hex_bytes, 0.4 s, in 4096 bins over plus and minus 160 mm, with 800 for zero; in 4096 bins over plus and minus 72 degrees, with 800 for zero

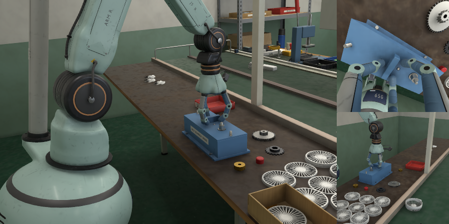R 115 382 1006, 0 100 0, 36 0 -93, 42, tips 0 -29 147, 25 14 146, -25 14 146. Camera 466, -2 33 94, 100 7 0

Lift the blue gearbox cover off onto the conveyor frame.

800800800800800800CBD80086D8017A77D88018517D7801
